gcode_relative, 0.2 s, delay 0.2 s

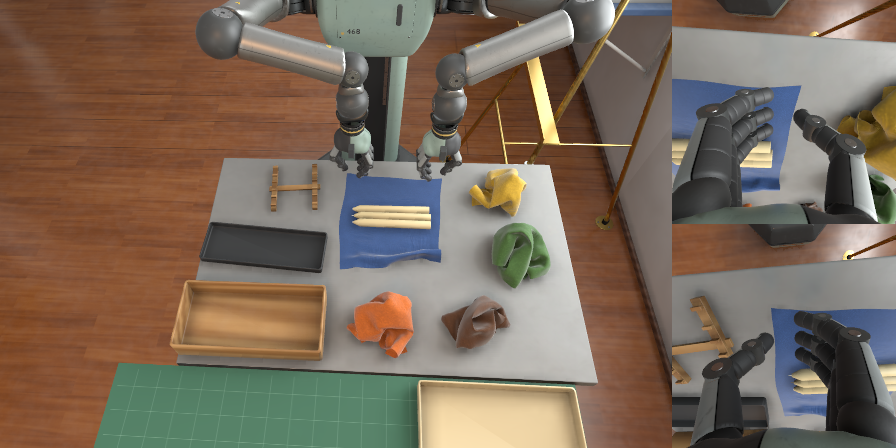R 422 -51 838, 0 0 -100, 1 100 0, 22, tips 0 -21 145, 23 20 146, 0 19 146, -23 19 146. L 430 171 838, 1 1 -100, 3 100 1, 21, tips 0 20 144, 23 -20 146, 0 -19 146, -23 -19 146. Base. Camera 1269 -16 1870, -54 -6 -84, -5 100 -4

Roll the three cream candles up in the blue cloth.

T1 G91 G1 X-0.1 Y0.1 Z-0.5 A0.0 B0.0 C0.0 S22.6
T2 G91 G1 X-0.2 Y-0.1 Z-0.9 A-0.3 B0.0 C0.0 S22.0
T2 M100 (thumb) 0.0 6.2 2.3
T2 M100 (index) 0.0 -2.0 1.1
T2 M100 (middle) 0.0 -2.6 0.6
T2 M100 (ring) 0.0 -3.1 0.6
